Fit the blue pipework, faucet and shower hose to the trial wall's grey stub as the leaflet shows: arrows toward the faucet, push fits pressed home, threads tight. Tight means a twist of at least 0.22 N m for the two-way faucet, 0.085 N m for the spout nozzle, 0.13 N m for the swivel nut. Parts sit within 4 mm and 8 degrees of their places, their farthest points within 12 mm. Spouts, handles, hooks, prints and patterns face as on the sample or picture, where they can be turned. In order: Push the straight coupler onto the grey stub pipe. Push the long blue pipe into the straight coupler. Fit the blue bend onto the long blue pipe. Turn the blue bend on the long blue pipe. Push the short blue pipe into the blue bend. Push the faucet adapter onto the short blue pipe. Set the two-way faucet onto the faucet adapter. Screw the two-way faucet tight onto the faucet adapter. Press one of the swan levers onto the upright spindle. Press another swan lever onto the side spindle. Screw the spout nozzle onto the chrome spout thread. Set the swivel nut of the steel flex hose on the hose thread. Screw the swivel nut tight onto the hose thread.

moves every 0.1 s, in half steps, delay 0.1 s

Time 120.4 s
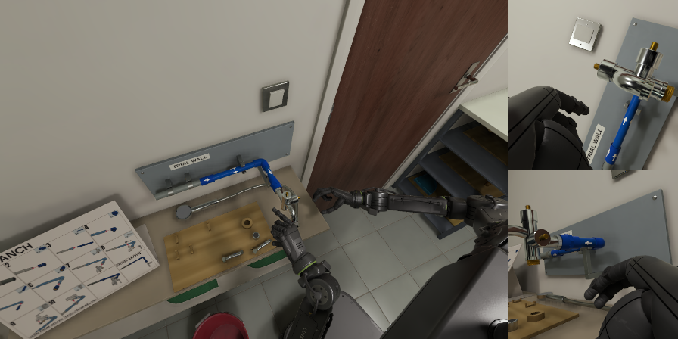C554 R555688344417542463444448565042t513512604i520566605m505567605r492534556l482533550e673665326 L510662312435553554504573432062t513511603i514408603m505464562r492466555l482467550e514691212

L402498453
L402498453
L402498455
L407498457
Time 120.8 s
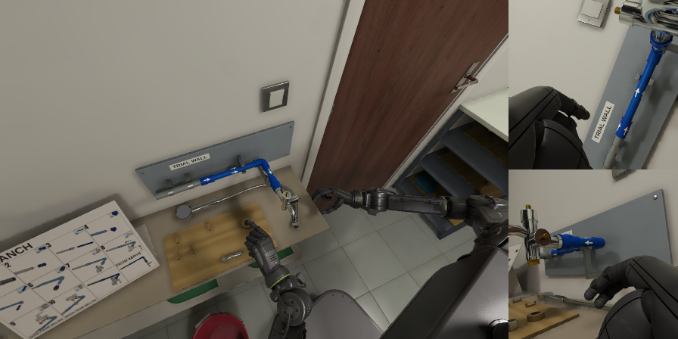C554 R555688344417543463444448565042t513512604i520566605m505567605r492534556l482533550e673665326 L493662304435554554504573432061t513511603i513411604m505464562r492466555l482467550e501681198

L426498467
L450500477
L473500487e486476482
hold
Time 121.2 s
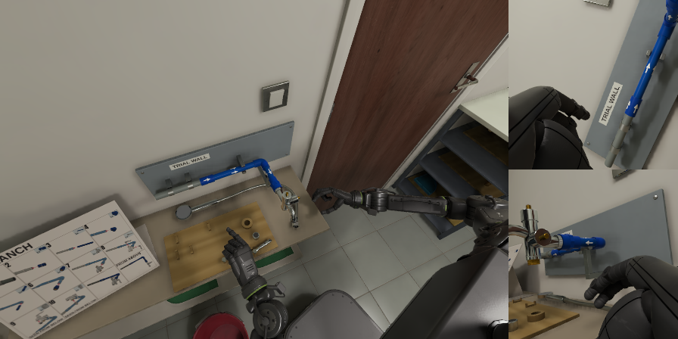C554 R555688344417543463444448565042t513512604i520566605m505567605r492534556l482533550e672665326 L480662299435554554504573432061t513511603i512411604m505464562r492466555l482467550e495672187

L499498496500500500500
hold
hold
B500500499
B498504489
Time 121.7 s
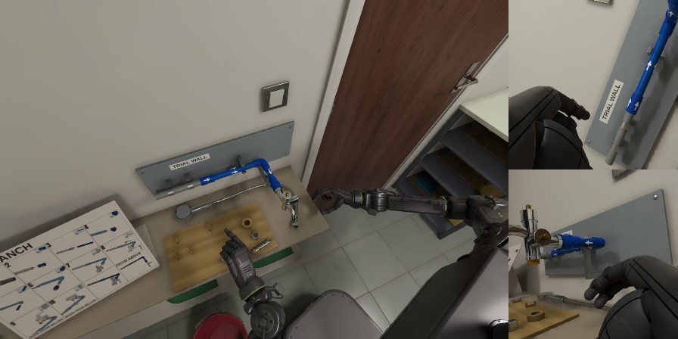C554 R555688344417543463444448565042t513512604i520566605m505567605r492534556l482533550e672665326 L480662298435554554504573432061t513511603i512411604m505464562r492466555l482467550e494670185

B495511473
B492519456
B490524445
B490525440
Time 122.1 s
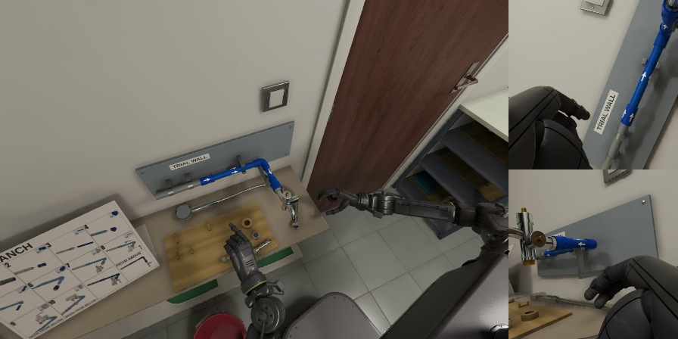C554 R561688343415542469449448569042t513512604i520566605m505567605r492534556l482533550e677664316 L483662303439554559499573432061t513511603i512411604m505464562r492466555l482467550e488670189

B491523444
B493519455
B495512471
hold
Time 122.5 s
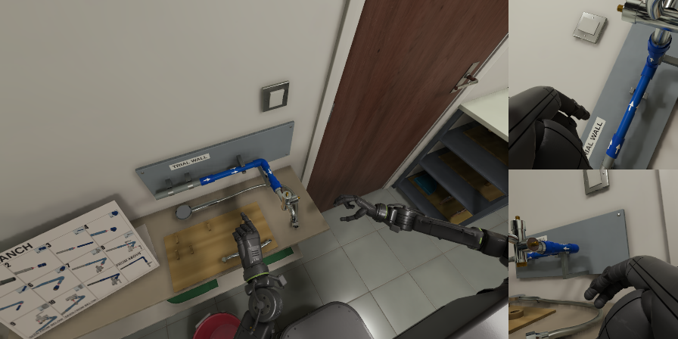C554 R573688338411543484461448576042t513512604i520566605m505567605r492534556l482533550e683665293 L489662311450554568488573433061t513511603i512411604m505464562r492466555l482467550e477670199

hold
hold
hold
hold
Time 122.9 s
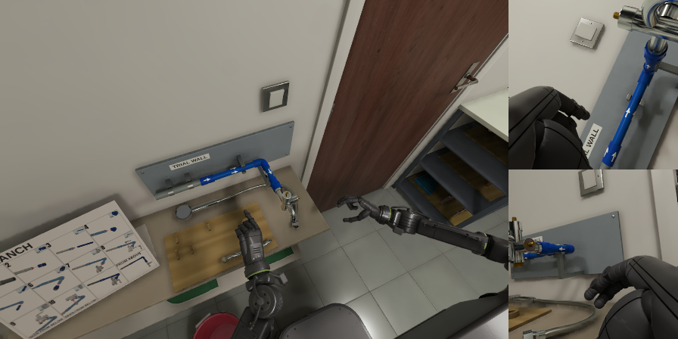C554 R575688338411543485462448577042t513512604i520566605m505567605r492534556l482533550e684665290 L490662313451554569486573433061t513511603i512411604m505464562r492466555l482467550e475670200

R492492497 L496500495498500494500t500496501i500501500
R481486497501500502500 L493500494494500490500t500489501i500506501
R462474498503502503500 L486502493485500480500t500484501i500511501
R447464497504502505500 L480502489479502470500t500487500i500515501
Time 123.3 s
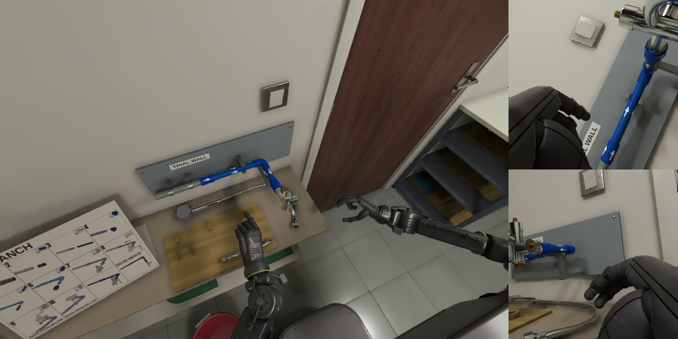C554 R573687338411542485463448577042t513512604i520566605m505567605r492534556l482533550e683665291 L490663312453556568488573432055t513506604i513414604m505464562r492466555l482467550e475669200

R436458497504502505500 L473504485473502459500t500488500i500514500
R431452495504502505500 L467506481468502452500t500487500i500513500
R432452497505502507500 L464508480465502451500t500493500i500512500
R436454497505502507500 L467508481465504450500t500496500i500505500
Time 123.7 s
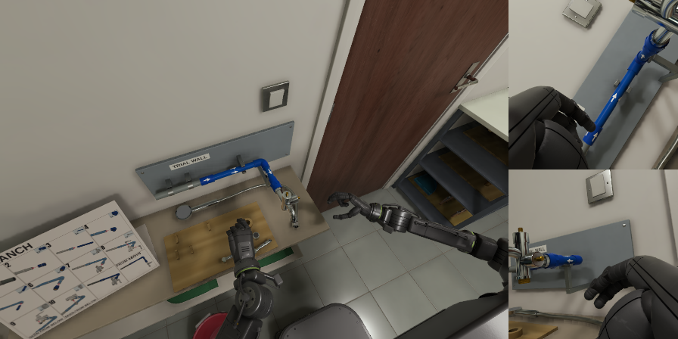C554 R563681338409540487465445576042t513512604i520566605m505567605r492534556l482533550e677670293 L486664310468574559503562422029t513489604i513431605m505464562r492466555l482467550e467658199

R451464496 L467516481464504448500t500498500i500504500
R466474496503502503500 L465524482464506448500t500498500i500502500
R483486496 L462542481467508449500t500499500i500500501
L459558480467510449500t500490498i501510498l500500499
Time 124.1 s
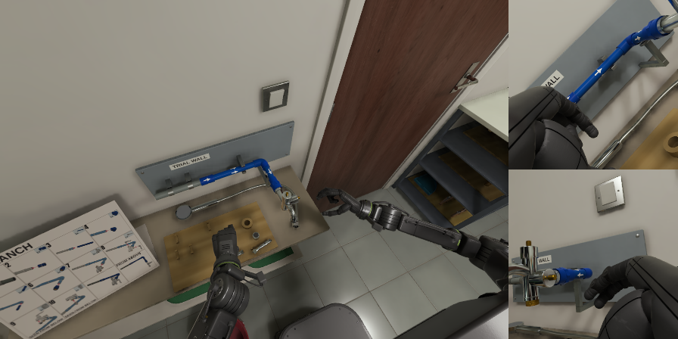C554 R553674337408538489467442575042t513512604i520566605m505567605r492534556l482533550e669674296 L480668306495591540516541410021t513485604i513438605m505464562r492466555l482467550e461640196

L457578479468512448500t500498500i500501500l500501500
L458588480471514449500t500490498i501511497l500500499
L461588483474516452500t500503501i500496501l501500500
L468578485478516457500
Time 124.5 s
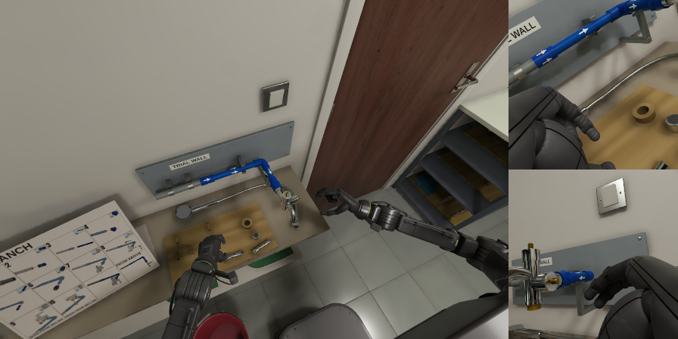C554 R552673337408538490468442575042t513512604i520566605m505567605r492534556l482533550e668675296 L473681302527594521519516403013t513479604i513443605m505464562r492466555l482467550e459635197

L480558487483512468500i499494501
L490538491489508478500
L496518495494504490500
hold
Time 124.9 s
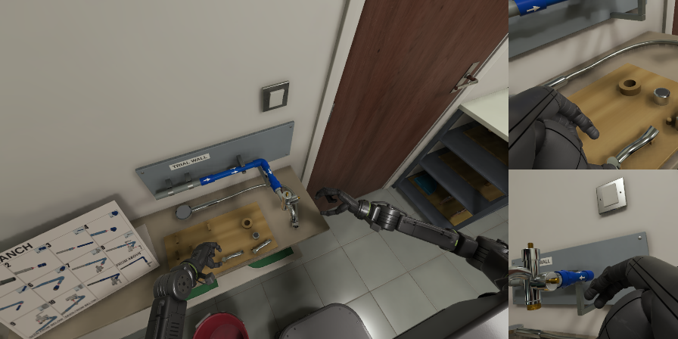C554 R552673337408538490468442575042t513512604i520566605m505567605r492534556l482533550e668675296 L469692300548587508513501401017t513482605i513440605m505464562r492466555l483467550e461645201

L501500497
hold
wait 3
R503500501 L504498500
hold
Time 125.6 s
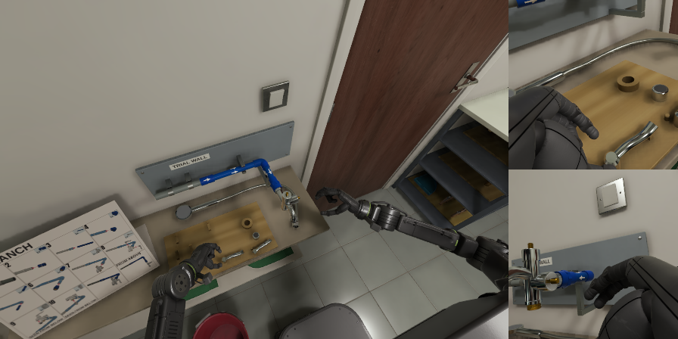C554 R552673337408538490468442575042t513512604i520566605m505567605r492534556l482533550e668675296 L469693300549587506512500401018t513482605i513439605m505464562r492466555l483467550e461646201

R504500500
hold
hold
hold
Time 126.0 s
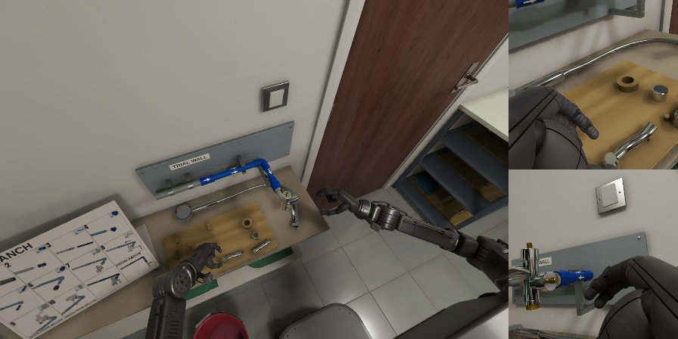C554 R552673337408538490468442575042t513512604i520566605m505567605r492534556l482533550e669675296 L469693300549587506512500401018t513482605i513439605m505464562r492466555l483467550e461646201

L504502499
L504508499
L508518499501498497500
L511526500
L511530500
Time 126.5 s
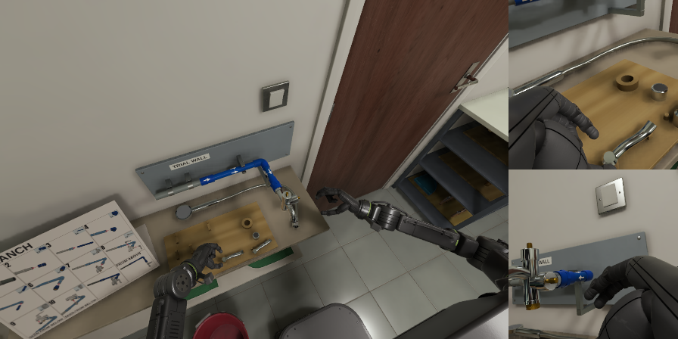C554 R552673337408538490468442575042t513512604i520566605m505567605r492534556l482533550e669675296 L469695300550587506513500401018t513482605i513439605m505464562r492466555l483467550e461647201

L511528500t500496500i500502500
L508522499t500494500i500504500
L506514500t500494500i500504500
Lt500495500i500505500
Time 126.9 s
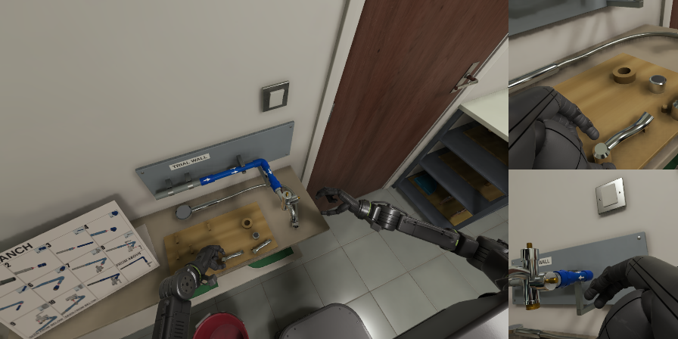C554 R552673337408538490468442575042t513512604i520566605m505567605r492534556l482533550e669675296 L471700300551586507513500401014t513479605i513441605m505464562r492466555l483467550e463650202

L502502499t500496500i500505500
Lt500495500i500505500
Lt499495500i500505500
Lt500499500i500502500
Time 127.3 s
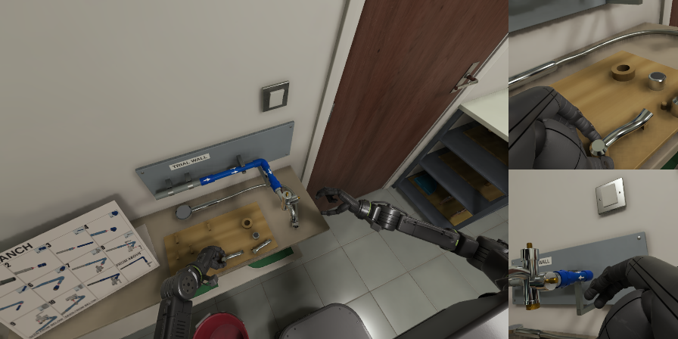C554 R552673337408538490468442575042t513512604i520566605m505567605r492534556l482533550e669675296 L471701300550586507513500401006t513474605i513446605m505464562r492466555l483467550e463650202

Lt500492497i501508497
Lt502484494i503515494m500500498r500500497l500500498
Lt502479491i504520491m500500497
Li503519493l500500498
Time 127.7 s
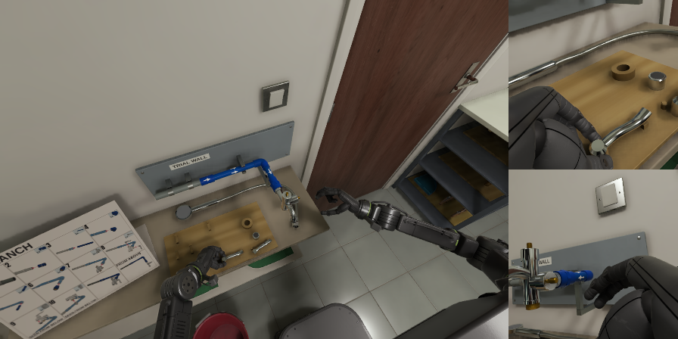C554 R552673338408538490468442575042t513512604i520566605m505567605r492534556l482533550e669675296 L471701300550586507513500401003t513472604i514448605m505464561r492466554l482467549e463650202

Lt502480492m500500497r500500498l500500498
L502494499i500519492m500500497r500500498
L502490499r500500498l501500498
L503478501502502499500m500500497r500500498
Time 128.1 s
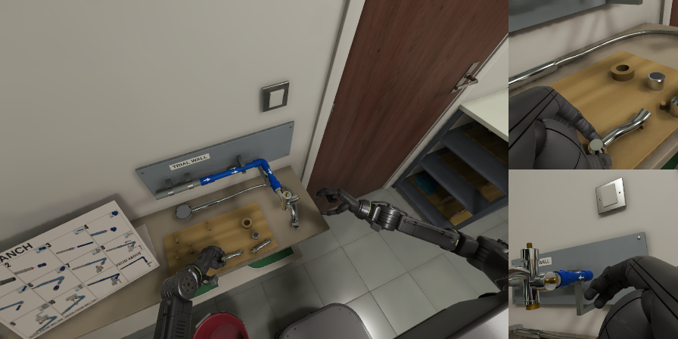C554 R552673338408538490468442575042t513512604i520566605m505567605r492534556l482533550e669675296 L471701300550586507513500401003t513471604i513448605m505464557r492466551l482467546e463650202

L504464505503504501500r500500498l500499498
L510444513504512500500
L515426522507518501500m500499498r500499498l500500498
L520410533509526501500
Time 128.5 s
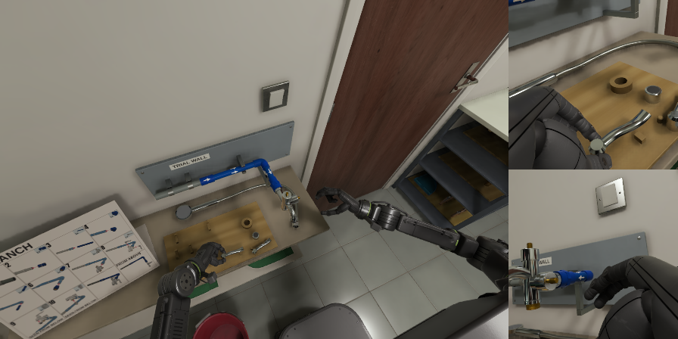C554 R552673337408538490468442575042t513512604i520566605m505567605r492534556l482533550e669675296 L472694302550586506509502400003t513471604i513448605m505464555r492466549l482466544e462649202

L525400540511530500500l500499499
L531396544509530501500
L536396546502524499500r499499499
L545400547494514500500
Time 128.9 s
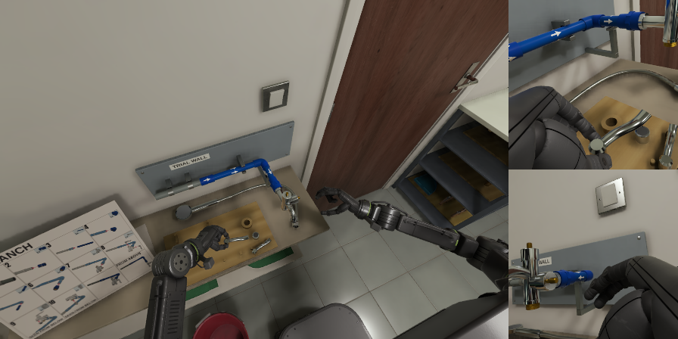C554 R552673338408538490468442575042t513512604i520566605m505567605r492534556l482533550e669675296 L476677309551586502492507401003t513471604i513448605m505463553r492465548l482465543e461650210

L550404549485506500500e493478585
L556406549478498500500e490454588
L559408550474494500500e489436586
L561410549474492500500e494426587
